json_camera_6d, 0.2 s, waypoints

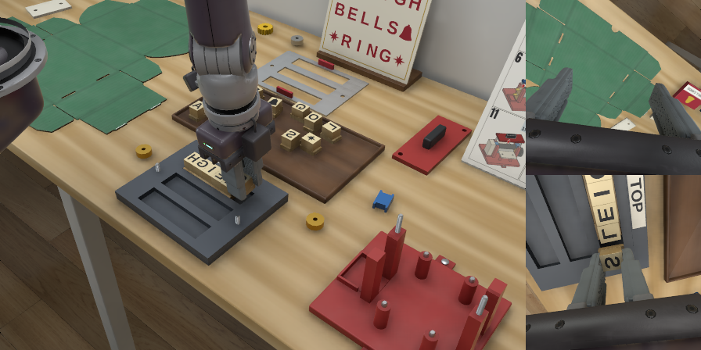R -26 10 813, 9 68 72, 66 -58 47, 23. L -500 -354 928, 1 75 66, -95 -19 23, 94. Base. Camera 1396, -1 -75 -66
{"right": {"position": [-0.026, 0.010, 0.813], "rotation": [-0.748, -0.436, 0.501, 0.658, -0.585, 0.474], "gripper": 0.023}, "left": {"position": [-0.500, -0.354, 0.928], "rotation": [-0.303, 0.631, -0.714, -0.953, -0.194, 0.232], "gripper": 0.094}, "base": [0.000, 0.000, 0.000]}

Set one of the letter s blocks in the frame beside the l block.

{"right": {"position": [-0.024, 0.009, 0.813], "rotation": [-0.746, -0.435, 0.504, 0.661, -0.575, 0.482], "gripper": 0.000}, "left": {"position": [-0.500, -0.354, 0.930], "rotation": [-0.303, 0.631, -0.714, -0.953, -0.194, 0.233], "gripper": 0.094}, "base": [0.000, 0.000, 0.000]}
